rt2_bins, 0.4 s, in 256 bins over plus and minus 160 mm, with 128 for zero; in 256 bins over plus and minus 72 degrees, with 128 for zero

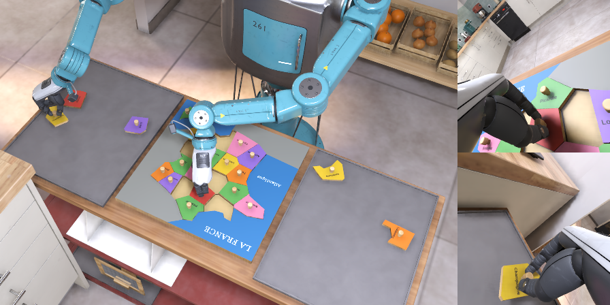R 588 -506 79, -1 1 -100, 44 -90 -1, 3, tips 15 33 124, 16 56 126, 6 44 63. L 605 1 40, 1 1 -100, -87 -50 -1, 3, tips 15 -34 125, 16 -60 126, 7 -45 62. Base. Camera 1258 395 1281, -52 -25 -81, -45 90 1

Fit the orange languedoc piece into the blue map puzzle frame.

0 133 210 130 129 130 173 255 128 128 128 128 128 128 128 128 128 128 129 134 128 128 128 236 128 131 128 127 125 128 128 128 128 128 128 128
